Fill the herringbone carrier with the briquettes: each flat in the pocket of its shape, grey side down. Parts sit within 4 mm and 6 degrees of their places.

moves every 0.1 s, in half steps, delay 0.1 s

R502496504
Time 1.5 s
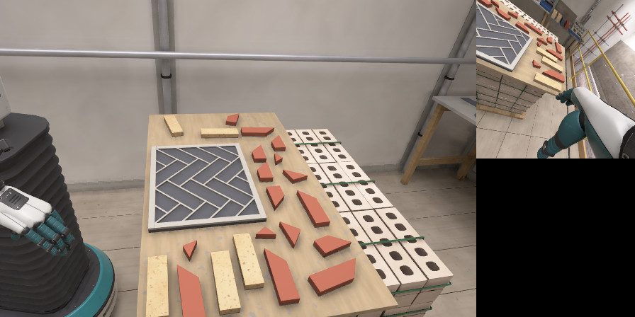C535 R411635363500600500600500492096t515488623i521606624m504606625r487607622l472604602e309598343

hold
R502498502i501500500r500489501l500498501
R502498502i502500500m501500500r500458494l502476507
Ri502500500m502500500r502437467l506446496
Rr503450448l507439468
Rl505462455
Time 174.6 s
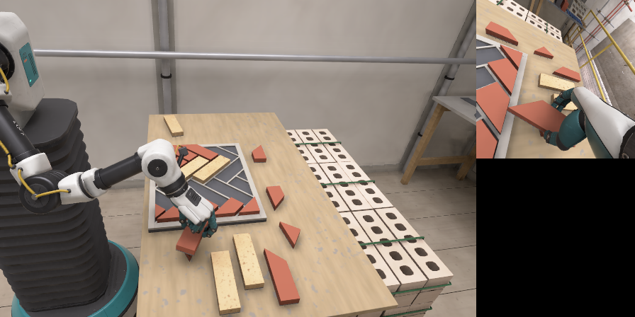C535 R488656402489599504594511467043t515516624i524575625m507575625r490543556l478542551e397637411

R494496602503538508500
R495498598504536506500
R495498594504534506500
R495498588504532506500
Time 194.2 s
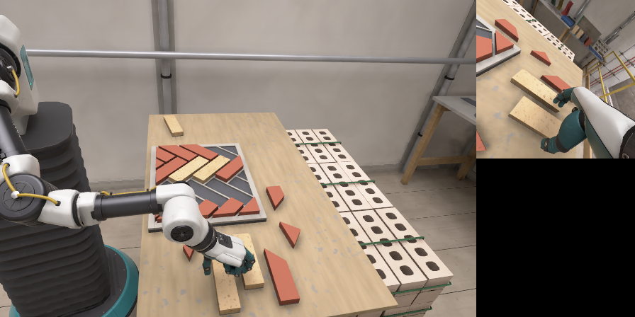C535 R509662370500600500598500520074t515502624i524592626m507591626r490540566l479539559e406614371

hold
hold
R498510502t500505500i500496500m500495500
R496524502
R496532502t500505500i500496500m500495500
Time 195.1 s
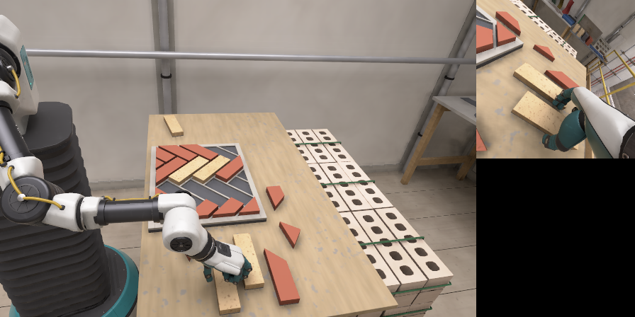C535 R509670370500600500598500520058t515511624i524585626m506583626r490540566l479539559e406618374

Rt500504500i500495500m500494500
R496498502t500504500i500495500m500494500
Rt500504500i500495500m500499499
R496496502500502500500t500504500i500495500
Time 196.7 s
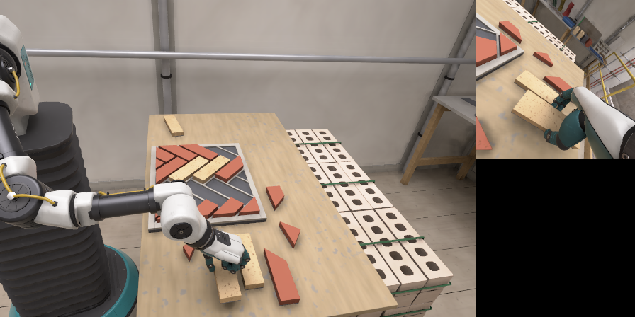C535 R508661373500600500597500522043t515518624i525576625m507576625r490541558l479540553e404614370

R451472595497474508500r500501498l500501499
R448486600497472508500
R448494602499470508500
R448496602500470506500t504534490m498481495r499501499l500501499
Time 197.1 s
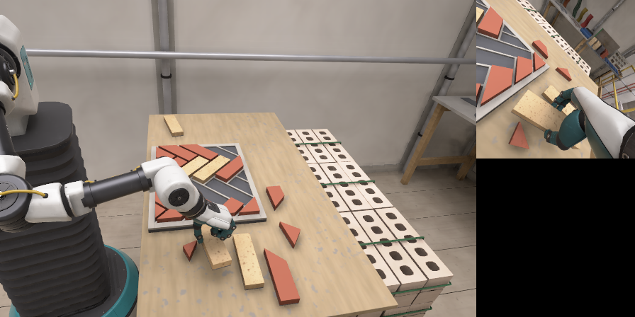C535 R496656395494600497590507543043t515518624i525576625m507576625r490542556l478541551e400612366

R448496604498470506500
R448494602496470506500
R450494605498470506500
R450496605497470508500
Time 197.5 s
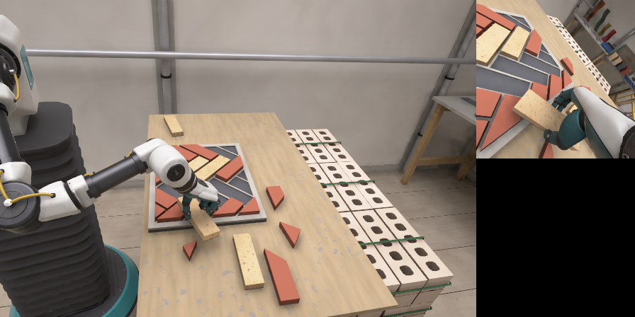C535 R486656416491599493578511561043t516517624i524576625m506576626r490542556l478542551e399623374

R450496605496472506500
R448498604494472506500
R451502597496472506500
R455504589496474506500
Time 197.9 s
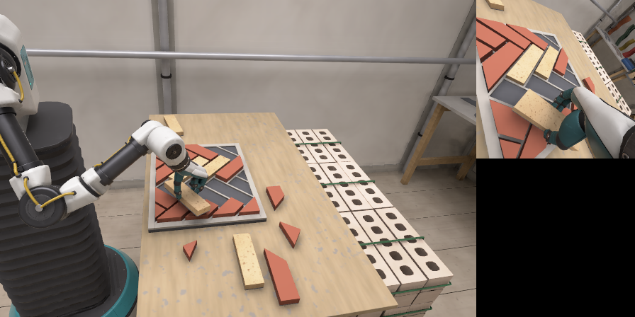C535 R475657437489599487563517576043t516517624i524576625m506576626r490542556l478542551e400638395

R465504570496480504500
R474502550498486502500t501534490m500482494r500501500
R486500525
R495498508500498500500
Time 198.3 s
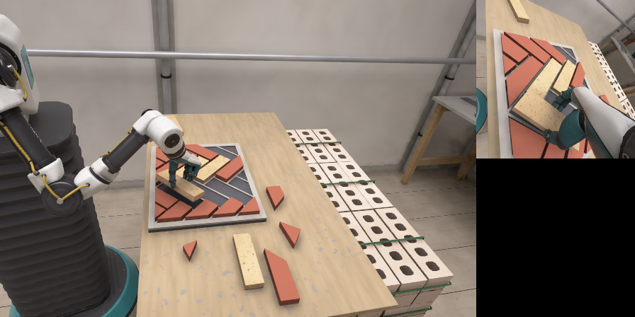C535 R470659448489598484555519582043t516517624i524576625m506576626r490543556l478542551e399644410

hold
R498494502
R498496504
R498504504498498500500
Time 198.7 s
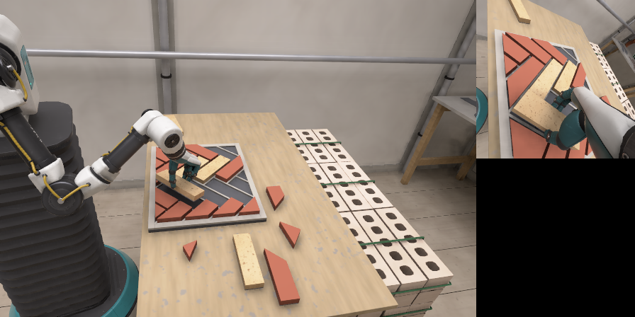C535 R470659448489598484555519582043t515517624i524576625m507576626r490543556l478542551e399644410

R498512502496498498500
R498518502
R498520502498500498500
R496520502498498498500
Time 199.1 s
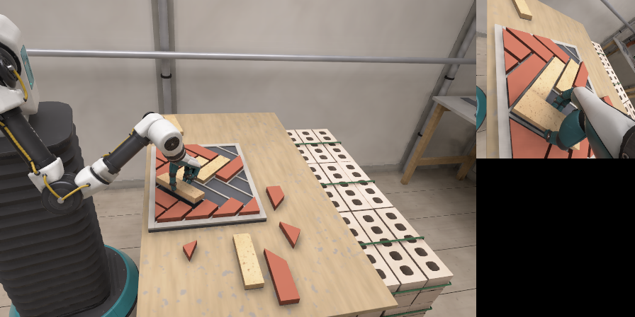C535 R470663448491598482554520582043t515517624i524576625m507576626r490543556l478542551e397646412

R498516502
R498510504
R500504504
hold
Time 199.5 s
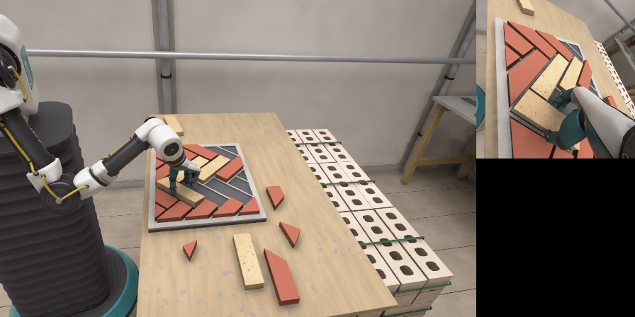C535 R470667448491598482553520582043t515517624i524576625m507576626r490543556l478542551e395647413

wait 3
R498496502t501526494i498487498m499486496
R498494502t500509499i499496500m500495499
R498482502t500499500i500501500m500501500
R500470498500502500500t500497500i501503500m500503500
R509458489500506500500t500496500i501505500m500505500
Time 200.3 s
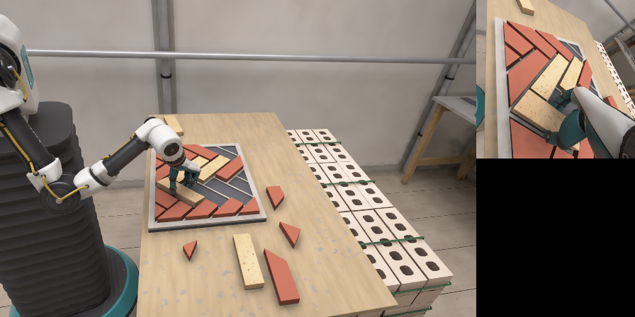C535 R470666448491598482553520582046t515516625i524577626m506577626r490543556l478542551e395647413

R520456475502510500500t500485500i500516500m500515500r500498504l500499504
R537462457504516498500t500487500i499512500r500499503l500499503
R553472440504522496500m500508499r500498507l501498505
R560484428504526496500t500498500r500500504l500499502
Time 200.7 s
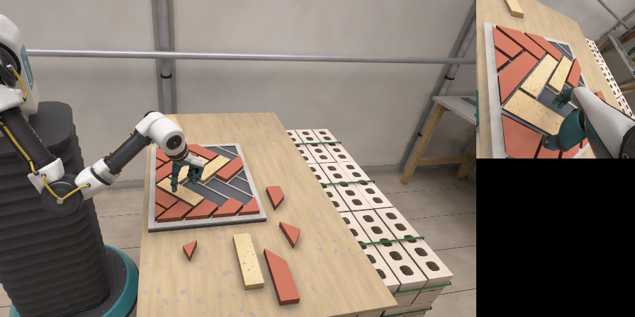C535 R476657441491598484561518577073t515503625i524591626m507591626r490542559l478541554e402640402

R564492423506528494500r500500504l500500502
R566496423506530494500r500500502l500500502
R566498423506530494500r500500502
R568496425504528494500
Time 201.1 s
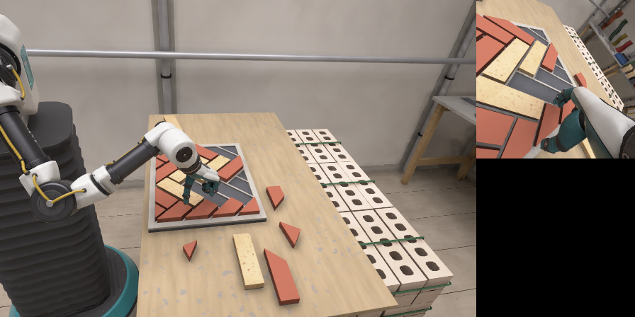C535 R490656425491599491576513563074t515502625i524591625m507591625r490541564l478540557e406631390

R566496423505528492500r500500501l501500502
R566496423505530492500r500499501
R566498423503530492500
R566502423503528492500
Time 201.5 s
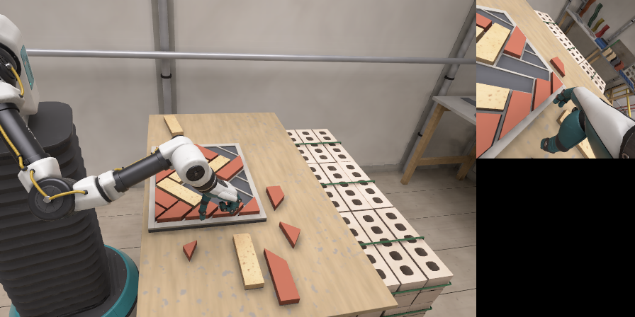C535 R505656408493600497588508546074t515502625i524591625m507591625r490541566l479540559e412625387

R564506425503528492500
R559512430501526492500l500499501
R553518440501524492500
R537520457500518494500
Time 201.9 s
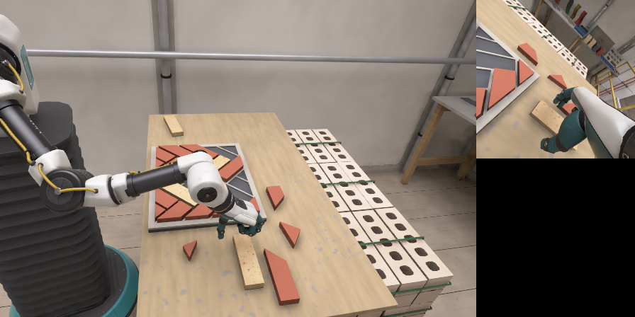C535 R519659393498600500596502528074t515502625i524591625m507591625r490540566l479539560e419620392

R524516472498512496500
R511508487498506498500
hold
hold
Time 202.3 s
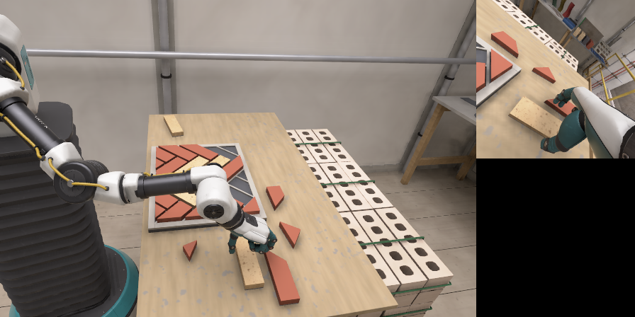C535 R524662387499600501598501520074t515502625i524591625m507591625r490540566l478539560e422618394

hold
R496510504t500504500i500495500m500495500
R496524502
R496532502i500495500m500495500
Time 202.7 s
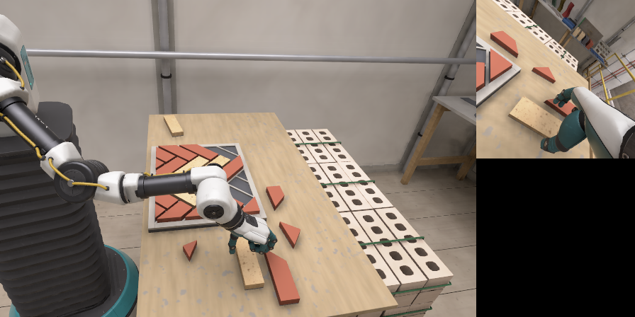C535 R524663387500600500598500520072t515503625i524590625m506590625r490540566l478539560e422618395

R496530502t500503500i500495500m500495500
R496522502t500503500i500495500m500495500
R496514502t500503500i500495500m500495500
Rt500504500i500495500m500495500
